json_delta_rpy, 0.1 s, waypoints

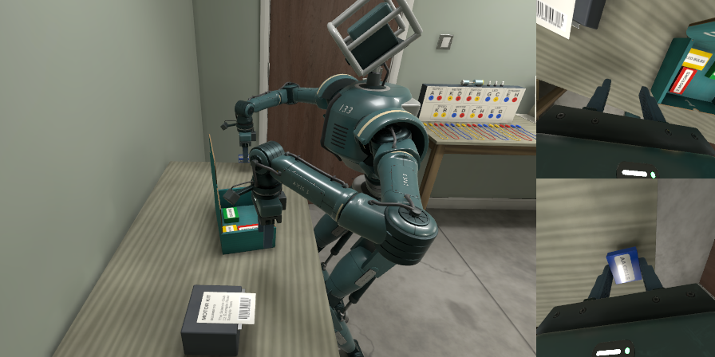R 401 -295 58, -1 0 -100, 0 -100 0, 46. L 371 316 138, 0 0 -100, 14 -99 0, 50. Base. Camera 431 915 635, -9 -87 -49, -100 9 2

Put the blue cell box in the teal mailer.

{"right": {"position": {"x": 0.3, "y": 77.0, "z": 59.6}, "rotation": {"roll": 0.0, "pitch": -0.2, "yaw": -0.5}, "grip": 0.40}, "left": {"position": {"x": 0.0, "y": 0.4, "z": -0.2}, "rotation": {"roll": 0.3, "pitch": -0.6, "yaw": 0.0}}, "base": {"forward": 0.4, "left": 0.1, "turn_left": 0.0}}
